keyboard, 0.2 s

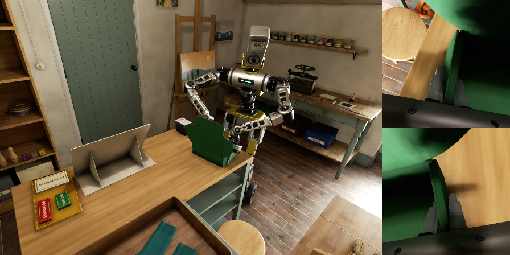R 67 817 1215, -34 86 -38, -77 -3 63, 10. L 247 821 1071, -30 88 -37, -77 0 63, 9. Base. Camera 845, 2 48 88, 100 -4 0

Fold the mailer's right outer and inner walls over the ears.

R> a1 f6 i2 j3 x2 L> x3
